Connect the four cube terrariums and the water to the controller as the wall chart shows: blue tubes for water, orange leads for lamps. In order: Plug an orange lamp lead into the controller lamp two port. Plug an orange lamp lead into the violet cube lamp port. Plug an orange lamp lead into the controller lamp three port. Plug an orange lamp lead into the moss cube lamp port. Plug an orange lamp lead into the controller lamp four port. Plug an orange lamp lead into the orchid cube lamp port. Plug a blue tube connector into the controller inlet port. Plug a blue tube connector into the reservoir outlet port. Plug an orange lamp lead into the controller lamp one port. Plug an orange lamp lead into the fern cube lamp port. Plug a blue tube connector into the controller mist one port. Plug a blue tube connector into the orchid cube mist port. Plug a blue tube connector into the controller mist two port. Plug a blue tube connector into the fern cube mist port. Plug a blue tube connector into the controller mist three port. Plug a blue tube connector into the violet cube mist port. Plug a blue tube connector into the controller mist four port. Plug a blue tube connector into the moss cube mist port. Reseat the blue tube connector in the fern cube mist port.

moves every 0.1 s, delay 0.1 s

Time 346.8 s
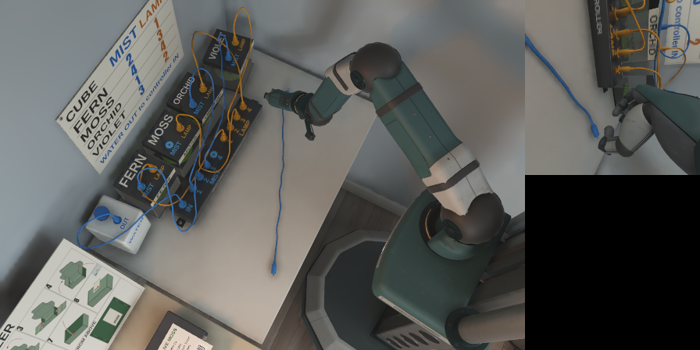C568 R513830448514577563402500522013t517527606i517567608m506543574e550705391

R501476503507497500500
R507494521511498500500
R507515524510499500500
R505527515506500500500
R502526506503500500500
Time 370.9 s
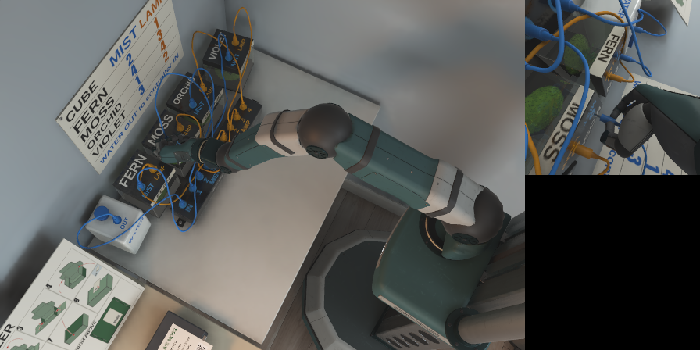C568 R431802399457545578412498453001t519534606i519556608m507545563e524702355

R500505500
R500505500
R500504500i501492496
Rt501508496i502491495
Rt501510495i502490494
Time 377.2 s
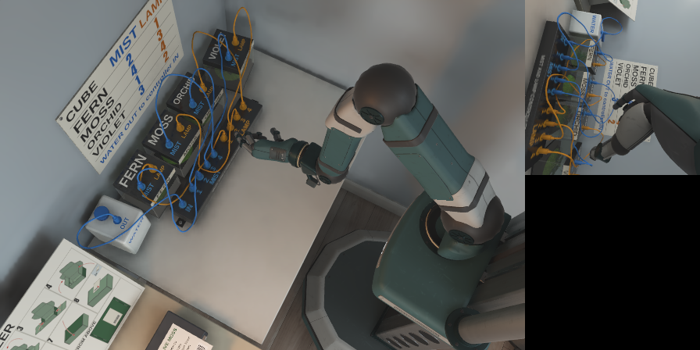C568 R494785395467551579406474478056t515498624i515596625m506543575e544674359

R513499507
R507500504500502501500
R503500502500501500500
hold
R500500501
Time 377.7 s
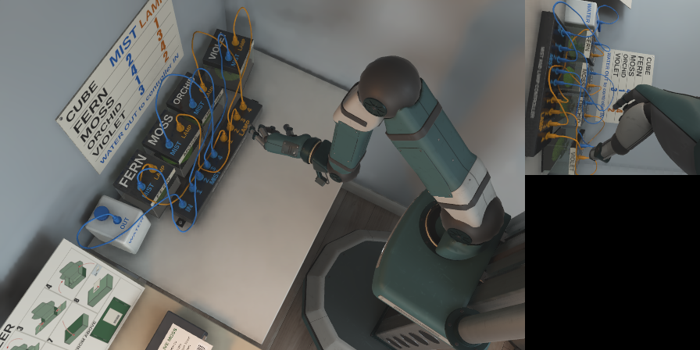C568 R501785398471552580406471484057t515498624i515596625m506543575e546674361

hold
hold
hold
R492500494500498499500t500508498i500490495
R483500488500495498500t500512492i500487490
R474499483501493497500t500513487i501485483
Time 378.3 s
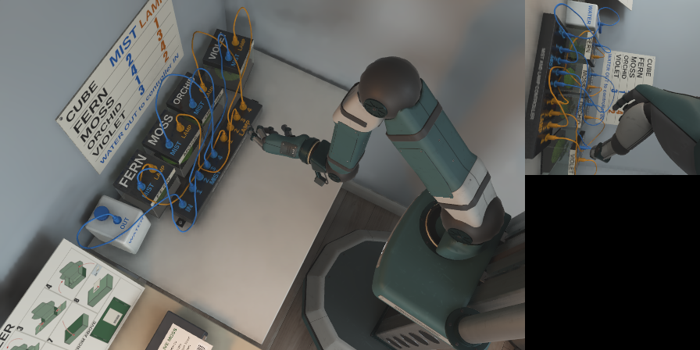C568 R499785397470552580406472482049t515502624i515589623m506543575e546674361

R469500479501491496500t500511485i501489487
R467501477501491496500t501511489i502490493
R466501476501491496500t501513494i501490498
R466500476501491496500i501494499
R466500475501491497500t501503499i501495499
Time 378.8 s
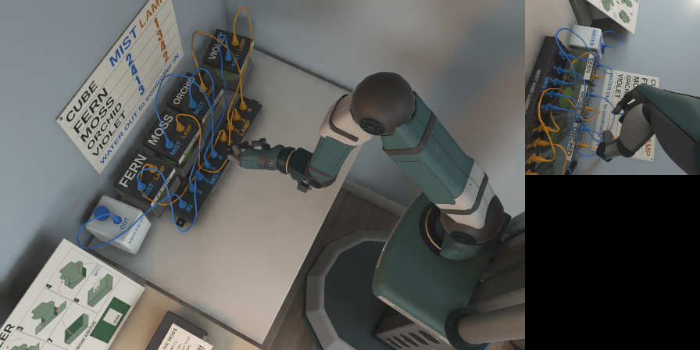C568 R482785386461553575408479467020t516522607i517570608m506543575e543673353

R466500475501491497500
R465500475501491496500t500499500i500498500
R465500476501492496500t500502500
R466500476501492497500t500503500
R467500475502492497500t500500499i500499500
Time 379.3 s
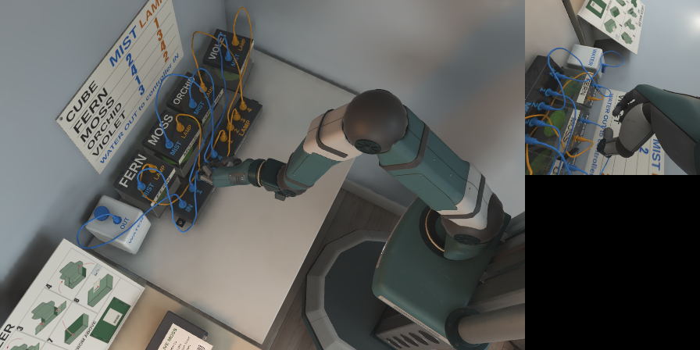C568 R464785374454554570413486453015t517525607i517567607m507543575e539673345

R466500475502492497500t500503499i501495499m500500498
R466500475502493497500t500501500i500499500m500500499
R466500476502493496500t500504499i500497499m500500498
R466500476502493496500t500501501i499502501m500500501
R466501476501493497500
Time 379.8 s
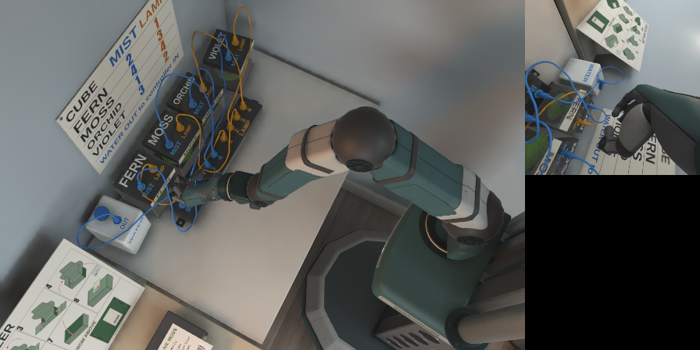C568 R446785361448554566419494441011t517528606i518564607m507543573e535676339

R465505479501494497500
R464509485502495497500i500501500
R466516494
R470522503501499499500
R477524511500501499500
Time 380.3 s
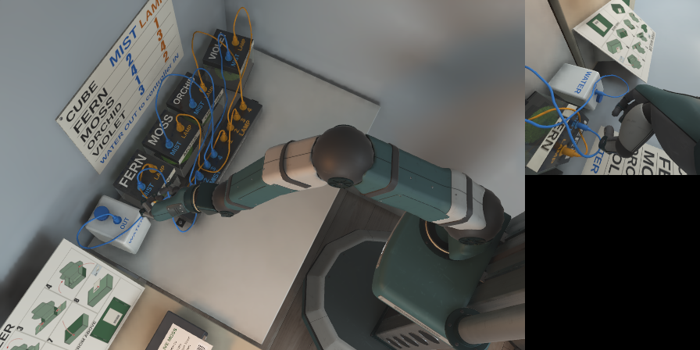C568 R428791354445555564424499435012t517528607i517566608m507543574e528684335

R483523514500502500500
R489518513
R493513509
R496507505500501500500
hold
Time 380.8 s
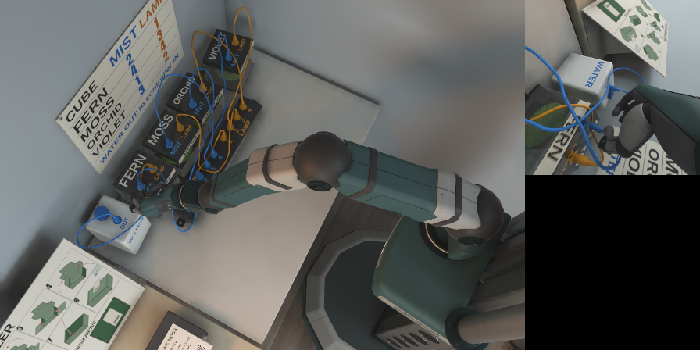C568 R421800360447555565422500437012t517528607i517566608m507543574e521697338

hold
R500500500
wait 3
R498502503
R495505507500501500500
R493508511
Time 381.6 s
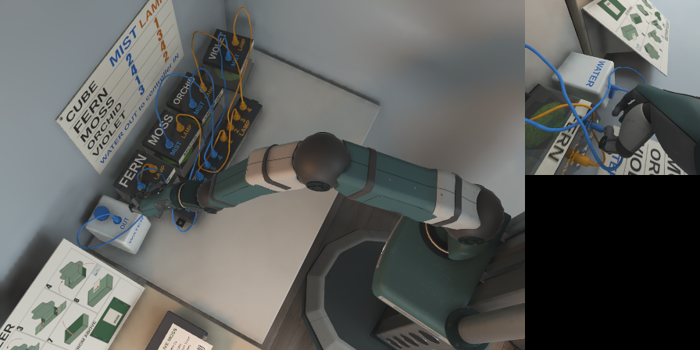C568 R420801361447555565422500437012t517528607i517566608m507543574e521698338

R491509513500502501500
R492510513
R493508511500501500500
R495505507
R497503504500500500500
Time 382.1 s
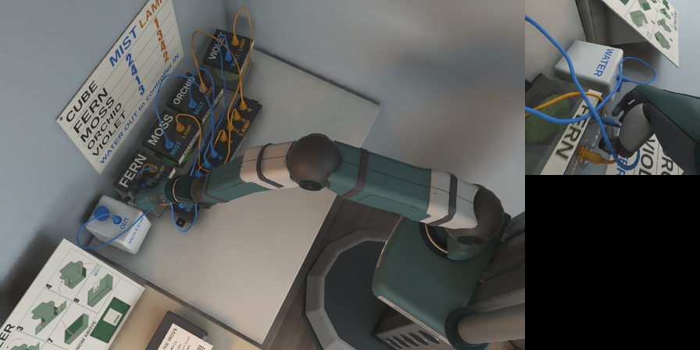C568 R416805367449555567420500439012t517528607i517566608m507543574e519705341

R498502502
hold
R500500501500500500500
Rm499500500
hold
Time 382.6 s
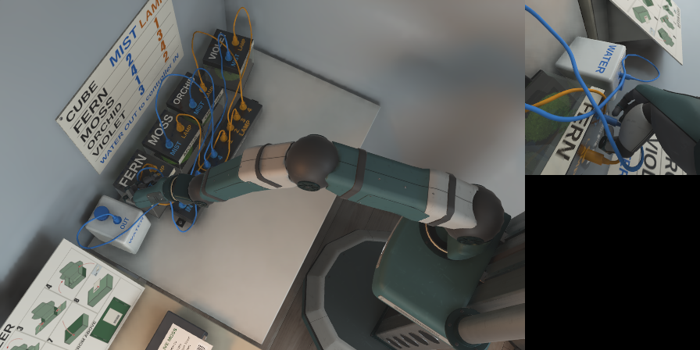C568 R415806368449554567420500440012t517528607i517566608m507543574e518706341

R500500500
Rt501505500i501495500
hold
Ri500495500
Ri500495500
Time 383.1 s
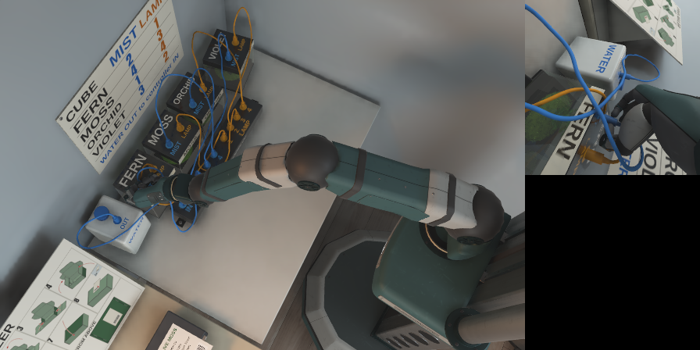C568 R415806368449554567420500440006t518532607i518562608m506543574e518706341

Ri500495500
Rt500502500i501495500
Rt500503500i501494500
Rt500501498i501497498
Rt501508495i502491494m501500498
Rt502515490i503485489m501500497
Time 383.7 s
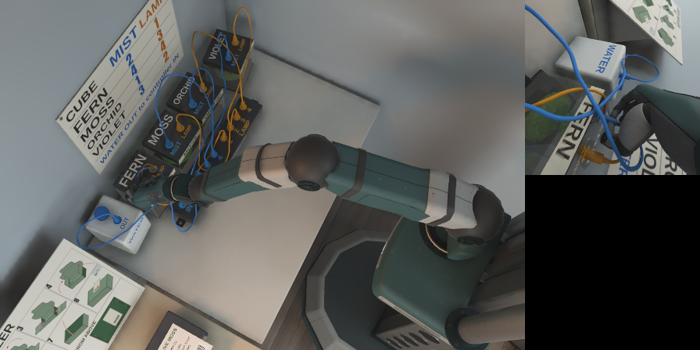C568 R415806368449554567420500440002t518533607i519558609m506543574e518706341

Rt502517490i503484489m501500497
Ri503483489m500500497
Rt501515493i503484491m500500497
Rt501510495i503488493m500500497
Rt500506498i502491496m500500497
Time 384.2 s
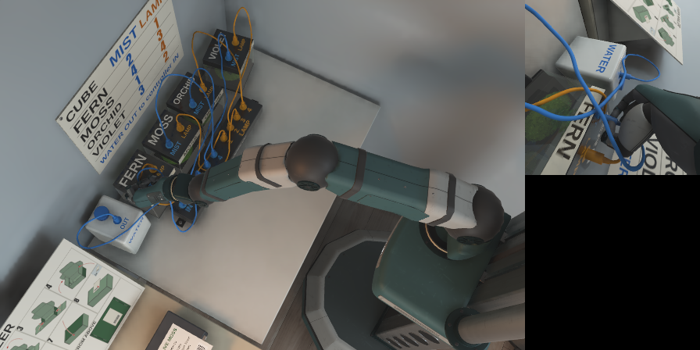C568 R415806368449554567420500440000t518535605i518557608m507544569e518707341

R500499500i502491495m500500497
R500498500m500500497
R500496500t500507497m500500497
R500494500t500508496m500501498
R500493500t501510495i502489493m500501498
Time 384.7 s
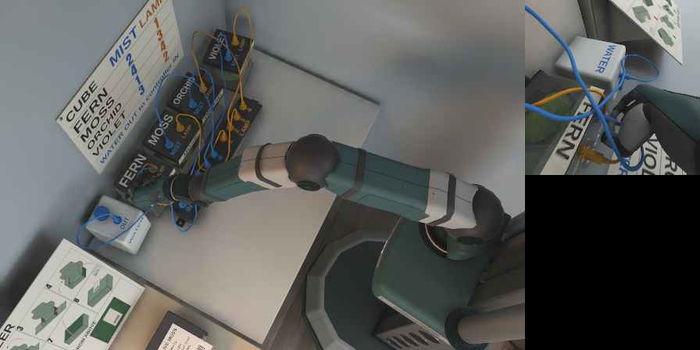C568 R415806368450555567420500440001t518535606i519557608m507544565e519706341

R501493500t501512494i502487492m500501499
R500493500t501513493i502485491
R501495500t501516491i502483489
R500495500t501512494i501486492m500500499
R500495500t501508496i501490495m500501499
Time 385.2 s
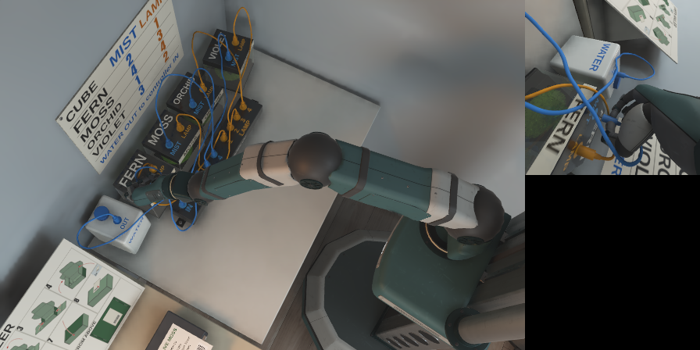C568 R415803368449554567420500440001t518535606i519557608m507545563e519704341

R501496500
R503498500
R505500500
R508500501
R509500501500501500500
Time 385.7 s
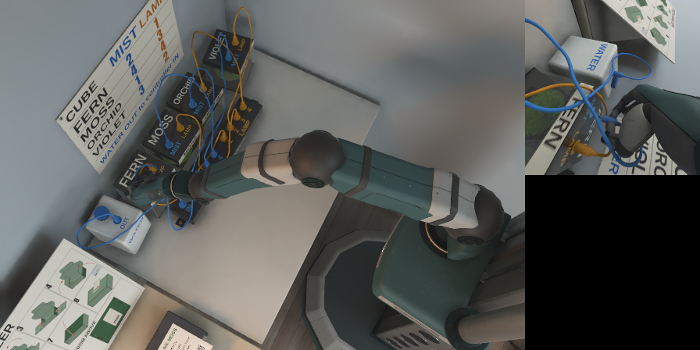C568 R416801368450554567420500440001t518535606i519556609m507546562e520702341

R510501501
R508501501
R505501501
hold
hold
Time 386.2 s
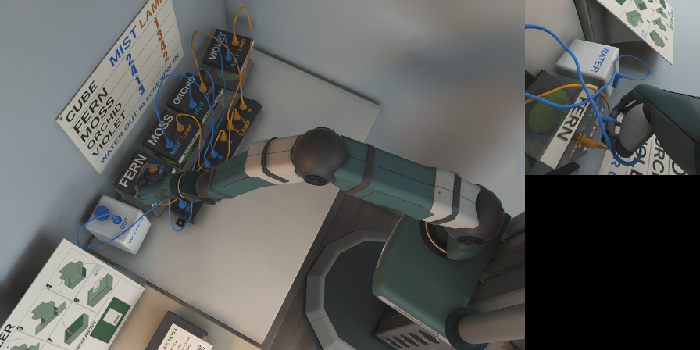C568 R420802369450554567420500440001t518535606i519556609m507546562e521700341

hold
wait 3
R498500500
R496500499500500501500
R494501499
R492501498501499501500
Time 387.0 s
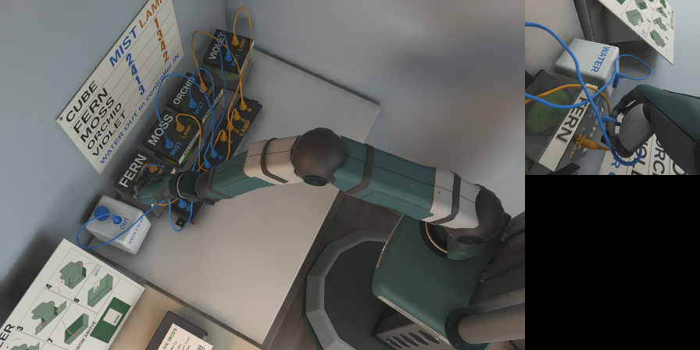C568 R419802368450554567420499440001t518535606i519556609m507546562e521700341

R492500498
R493500498
R495500499500499501500
R497500499
R498500499
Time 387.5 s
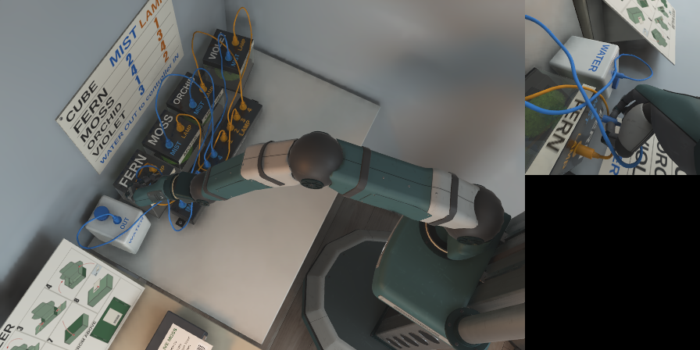C568 R416802368448553567420499439001t518535606i519556609m507546562e520703341

hold
hold
hold
R500499500500500500500
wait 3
R500501500500500501500
R499503501501500502500
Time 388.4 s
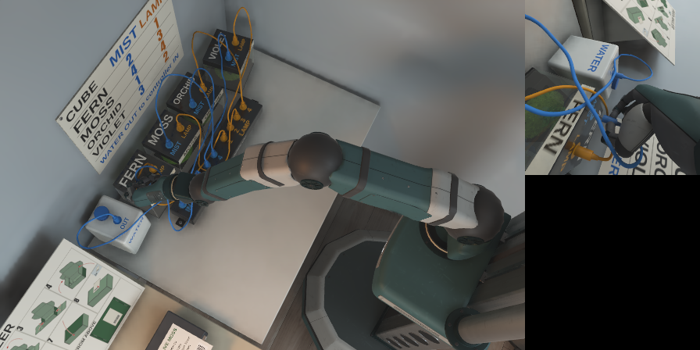C568 R415802368448553567421499439001t518535606i519556609m507546562e519703341

R499504501501500502500
R500504500
R501504500
R501505500
R500505500
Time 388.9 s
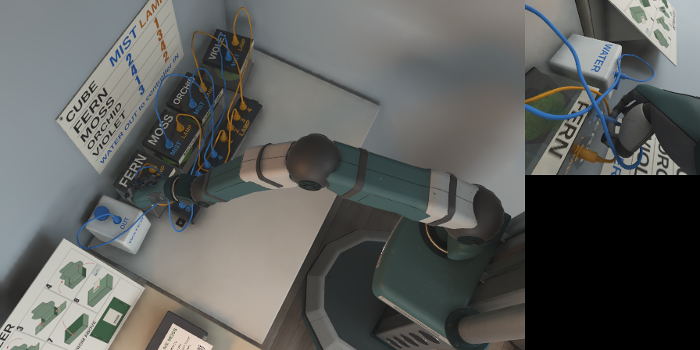C568 R415804368447551568421498439001t518535606i519556609m507546562e519705341

R500504500
Rt501511495i502489493m500499501
R500503500t501513494i502487492
Rt502514493i502485491
Rt502516491i501484489
